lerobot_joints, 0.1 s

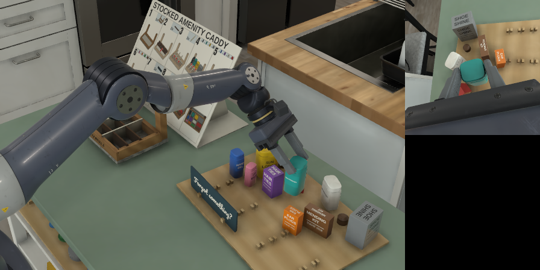R joints -1 74 29 -44 69 -87, 772 -131 149, 22 -64 -74, -97 -24 -8, 45. Torso joints 575. Base. Camera -34 -794 963, 51 63 -59, 78 -62 0
{"j1.pos": -1.1, "j2.pos": 74.0, "j3.pos": 28.8, "j4.pos": -43.9, "j5.pos": 68.7, "j6.pos": -87.5, "grip.pos": 41, "t1.pos": 574.5, "forward.pos": 0.0, "left.pos": 0.0, "turn_left.pos": 0.0}

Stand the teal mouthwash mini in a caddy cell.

{"j1.pos": -2.6, "j2.pos": 70.7, "j3.pos": 26.9, "j4.pos": -37.4, "j5.pos": 72.8, "j6.pos": -78.7, "grip.pos": 39, "t1.pos": 574.5, "forward.pos": 0.0, "left.pos": -0.1, "turn_left.pos": 0.0}
